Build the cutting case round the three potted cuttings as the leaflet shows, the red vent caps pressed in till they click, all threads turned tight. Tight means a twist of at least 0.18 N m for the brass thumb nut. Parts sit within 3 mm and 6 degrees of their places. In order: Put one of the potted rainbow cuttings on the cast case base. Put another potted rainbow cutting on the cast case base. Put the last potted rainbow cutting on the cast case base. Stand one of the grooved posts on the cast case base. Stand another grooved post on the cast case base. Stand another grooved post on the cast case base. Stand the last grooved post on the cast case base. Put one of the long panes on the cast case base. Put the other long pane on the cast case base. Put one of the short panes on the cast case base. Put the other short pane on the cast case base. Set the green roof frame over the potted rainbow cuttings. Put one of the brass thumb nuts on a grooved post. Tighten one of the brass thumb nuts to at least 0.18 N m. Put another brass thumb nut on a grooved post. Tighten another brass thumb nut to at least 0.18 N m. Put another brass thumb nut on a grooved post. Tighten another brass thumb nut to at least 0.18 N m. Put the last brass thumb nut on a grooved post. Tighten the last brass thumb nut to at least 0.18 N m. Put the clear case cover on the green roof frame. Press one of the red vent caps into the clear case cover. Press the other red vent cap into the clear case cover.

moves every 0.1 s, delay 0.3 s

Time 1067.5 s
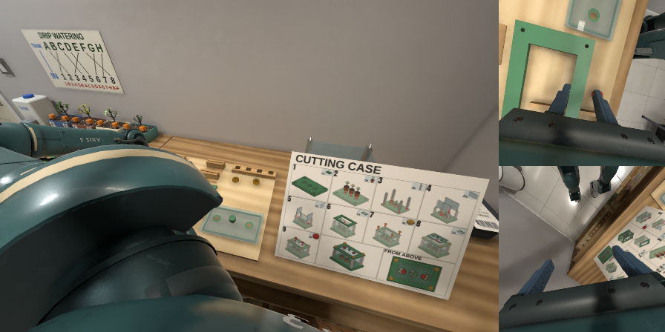C539 R577544250500600500440500580110e603502180 L433621354529594484477491403043e394534301 E553538

L501521502
L500521501
L500518500
L500514500
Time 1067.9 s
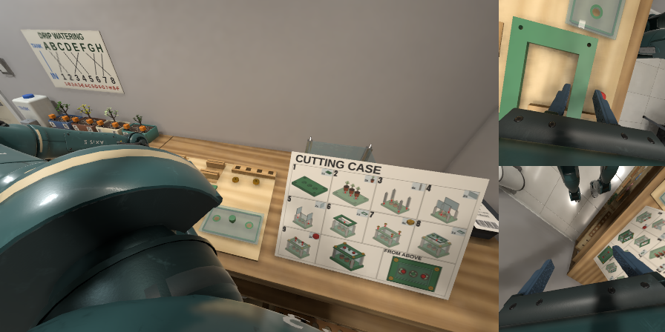C539 R577544250500600500440500580110e603502180 L433626355529594485477492403043e395535303 E553538

L500508500
hold
hold
L500500500500500500460
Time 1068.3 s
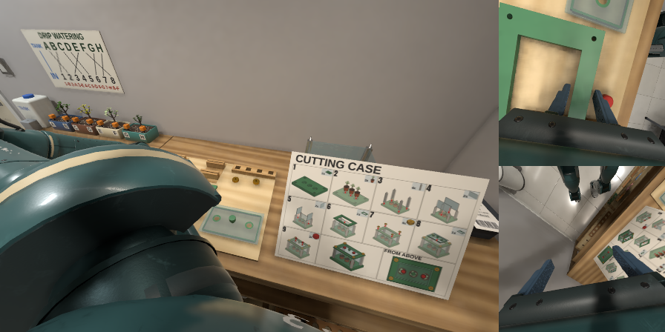C539 R577544250500600500440500580110e603502180 L433632355529594485477492403043e396537306 E553538

L500500500500500500460
L500500500500500500460
hold
hold
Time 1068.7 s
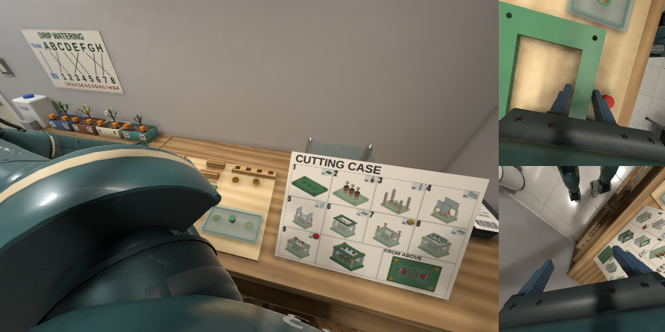C539 R577544250500600500440500580110e603502180 L433632355529594485477492403031e396537306 E553538

hold
L500491500e498501495
L501480500
L506466502
L512456504
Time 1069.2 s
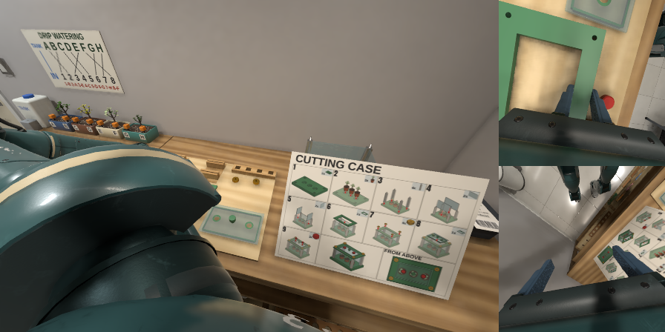C539 R577544250500600500440500580110e603502180 L433631355529594485477491403031e395537305 E553538

L522453508
L531457512e503494506
L539465515501500499500e506499515
L544471517e508502521
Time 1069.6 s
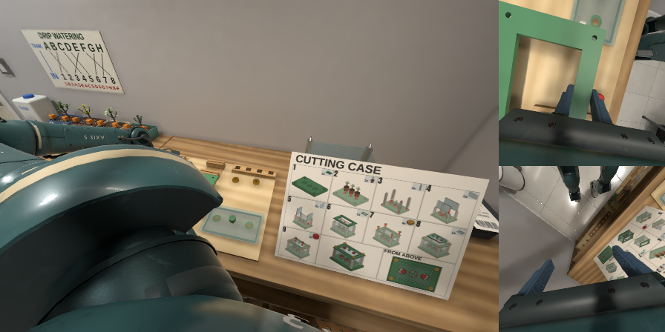C539 R577544250500600500440500580110e603502180 L438615357529595485477492403030e395532302 E553538

L548477518e512505529
L550482519502501499500
L551487520
L552489519
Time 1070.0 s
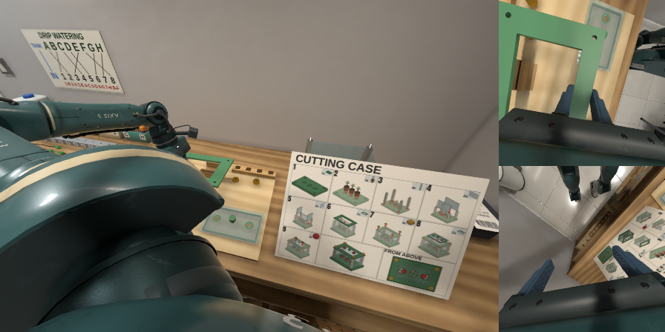C539 R577544250500600500440500580110e603502180 L455602363529595485477492403030e399532311 E553538

L552490519
L552491518502500499500
L553491516
L553491515502500500500
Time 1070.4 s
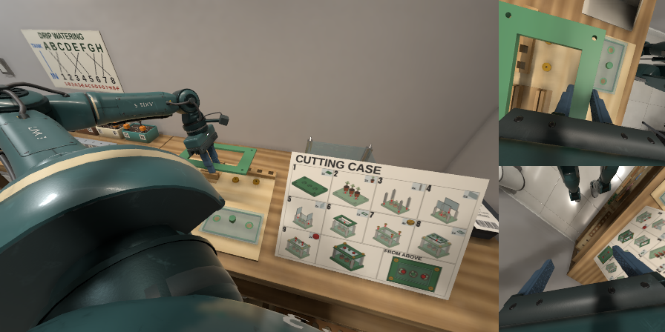C539 R577544250500600500440500580110e603502180 L476597371529595486476493403030e408536326 E553538

L554491514502500500500
L554491513502500499500
L554491511502500499500
L554491510502500499500
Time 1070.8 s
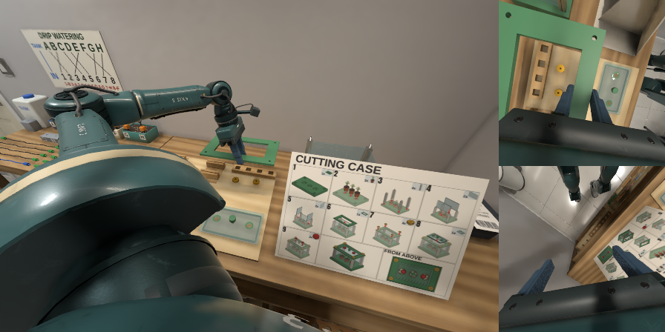C539 R577544250500600500440500580110e603502180 L498594378529595488476495403030e422542340 E553538

L555491508e546506521
L555491507502500500500e548505517
L555490506e549502514
L554492505502500499500e551503511
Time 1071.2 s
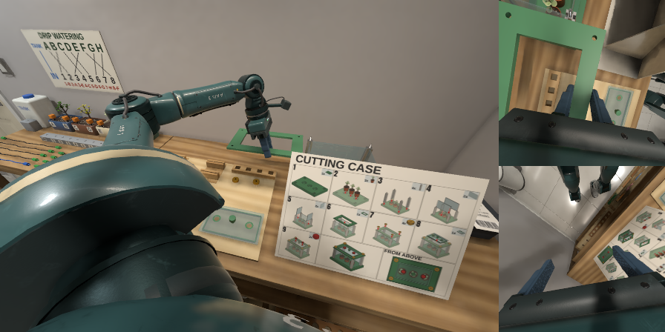C539 R577544250500600500440500580110e603502180 L521590382530595488476496403030e440547350 E553538

L554491504e550501507
L555492503502501499500e552499503
L555493502e555495500
L555494502502500500500
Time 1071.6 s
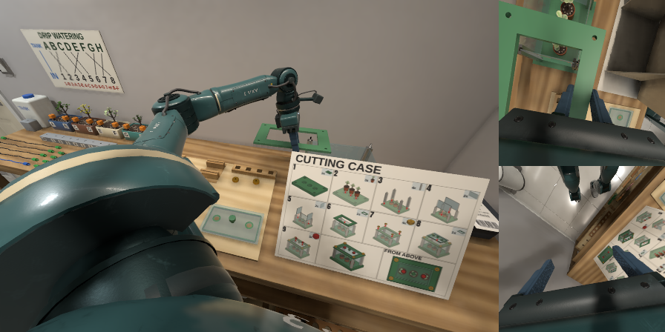C539 R577544250500600500440500580110e603502180 L543586384530595490476497403030e462548355 E553538

L555497502
L554501502502500499500
L550509503
L544516503503500499500
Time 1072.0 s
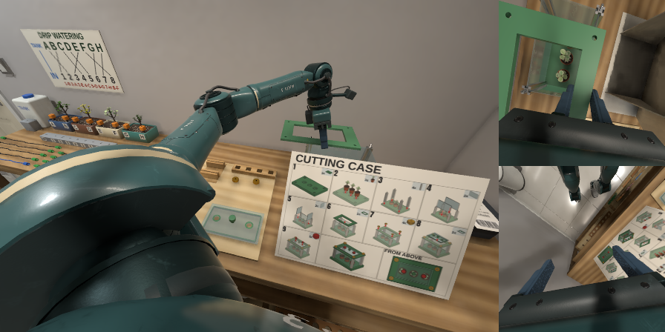C539 R577544250500600500440500580110e603502180 L566584385530595490476498403030e486545353 E553538

L528520502
L512521501502500500500
L501514502
L500506502
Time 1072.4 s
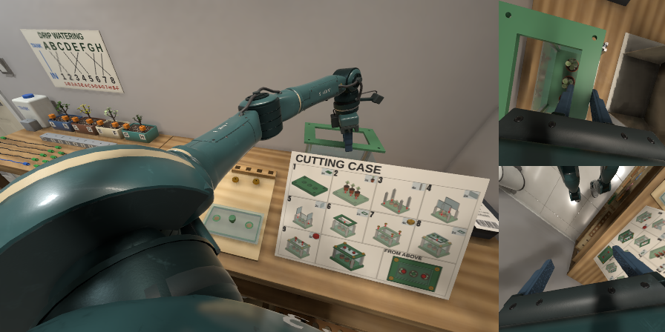C539 R577544250500600500440500580110e602502180 L584589385531595492475500403030e508544344 E553538

L500500501
hold
hold
L498499493
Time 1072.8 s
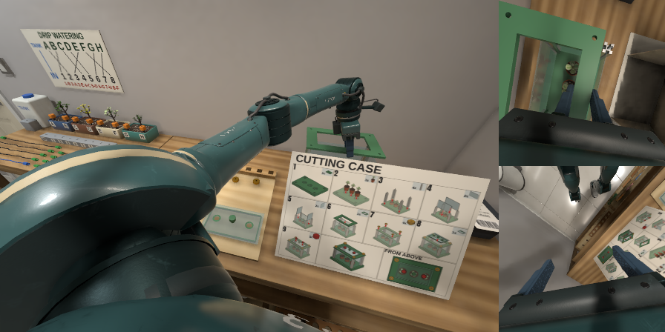C539 R577544250500600500440500580110e603502180 L585593386531595492476500403030e509546343 E553538

L497499485501500499500
L496500481
L496500482
L497502487
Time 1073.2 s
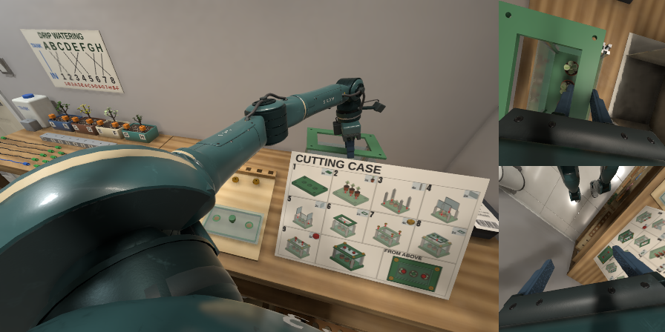C539 R577544250500600500440500580110e603502180 L584593383531595493476501403030e504547346 E553538

L499503494
L499504498
L500504499
L500505500501500500500
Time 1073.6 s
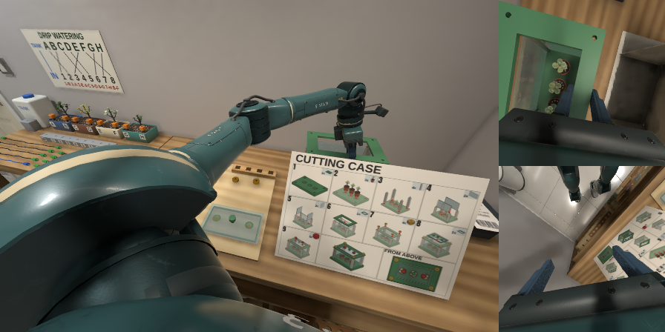C539 R577544250500600500440500580110e603502180 L583594378531595493476501403030e499549349 E553538

L500505501
hold
L500500500
hold
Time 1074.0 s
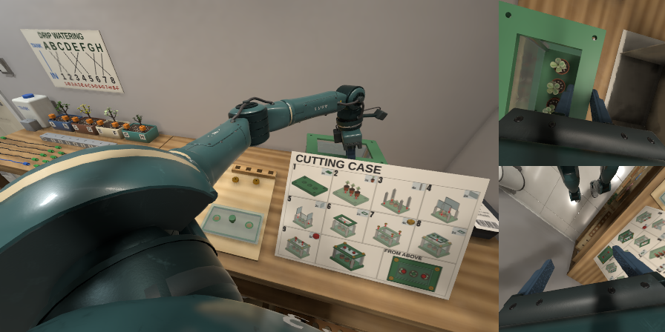C539 R577544250500600500440500580110e603502180 L583597377531595493476501403030e498550349 E553538

hold
L500502500
L500505500
L500507500
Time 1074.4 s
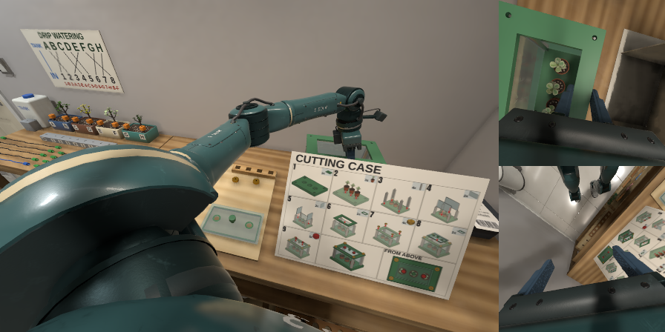C539 R577544250500600500440500580110e603502180 L583597377531595493475501403030e498550349 E553538

L500506500
hold
hold
hold
